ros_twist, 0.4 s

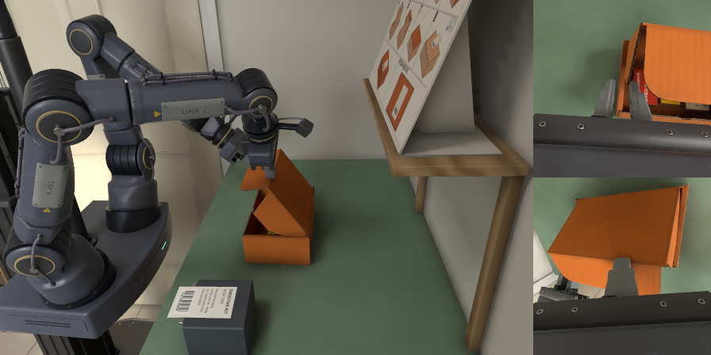R 505 4 211, 0 42 -91, 0 -91 -42, 0. L 457 174 138, 75 1 -67, 3 -100 1, 18. Base. Camera 647 -763 603, -17 87 -46, 99 16 -7

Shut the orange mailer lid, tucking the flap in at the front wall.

right_twist: {linear: {x: -0.022, y: 0.004, z: -0.017}, angular: {x: 0.00, y: 0.00, z: 0.00}}
right_gripper: {position: 0.003}
left_twist: {linear: {x: 0.034, y: 0.079, z: 0.058}, angular: {x: -0.18, y: 0.45, z: 0.66}}
left_gripper: {position: 0.018}
cmd_vel: {linear: {x: 0.000, y: 0.000}, angular: {z: 0.000}}
